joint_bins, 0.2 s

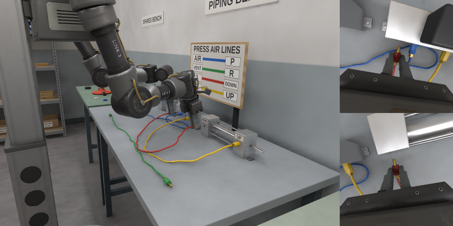R joints 13 2 -15 91 -30 -89 50, 517 -158 59, 25 -2 -97, -9 -100 0, 15. L joints 21 -4 -20 78 -33 -88 48, 540 79 57, 19 -2 -98, -9 -100 0, 15. Torso joints 923. Base. Camera -84 -938 394, 50 82 -28, 86 -52 1

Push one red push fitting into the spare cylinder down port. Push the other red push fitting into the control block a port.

130 128 131 125 127 129 126 1 130 128 130 125 128 129 126 0 128 128 128 128
